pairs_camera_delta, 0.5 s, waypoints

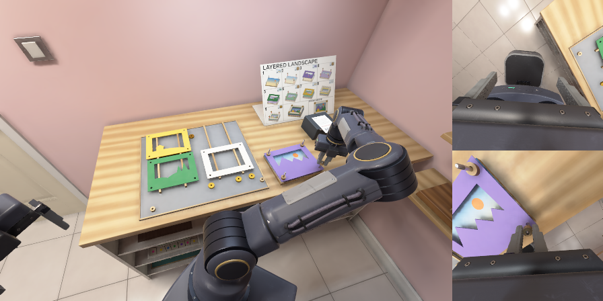R 392 44 803, 0 67 74, 95 23 -21, 16. L -362 191 367, 0 67 74, 43 -67 61, 110. Base. Head -64 48. Camera 692, 0 -67 -74

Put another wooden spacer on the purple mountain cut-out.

R: position x=+0 y=+17 z=+18 rotation rx=-0.1 ry=-0.1 rz=+0.0 grip=+12 | L: position x=+0 y=+0 z=+0 | head pan=+0.1 tilt=+0.0
